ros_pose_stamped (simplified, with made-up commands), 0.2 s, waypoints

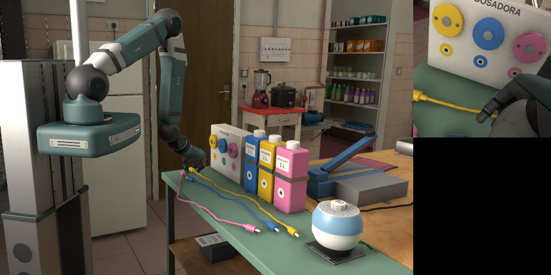R 265 383 53, -20 36 -91, 87 49 0, 16, tips 15 25 124, 15 69 125, 6 44 74. Base. Camera 605 -914 488, -21 95 -22, 98 22 1
pose: {position: {x: 0.2647, y: 0.3835, z: 0.0533}, orientation: {x: -0.495, y: -0.844, z: -0.106, w: 0.180}}
gripper: {position: 0.0163}
thumb: {thumb_x: 0.0151, thumb_y: 0.0248, thumb_z: 0.1243}
index: {index_x: 0.0153, index_y: 0.0688, index_z: 0.1250}
middle: {middle_x: 0.0063, middle_y: 0.0435, middle_z: 0.0744}
base: {forward: 0.0000, left: 0.0000, turn_left: 0.000}

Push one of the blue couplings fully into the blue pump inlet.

pose: {position: {x: 0.2624, y: 0.3871, z: 0.0421}, orientation: {x: -0.491, y: -0.846, z: -0.105, w: 0.180}}
gripper: {position: 0.0166}
thumb: {thumb_x: 0.0149, thumb_y: 0.0246, thumb_z: 0.1243}
index: {index_x: 0.0151, index_y: 0.0689, index_z: 0.1250}
middle: {middle_x: 0.0062, middle_y: 0.0435, middle_z: 0.0745}
base: {forward: 0.0004, left: 0.0000, turn_left: 0.000}
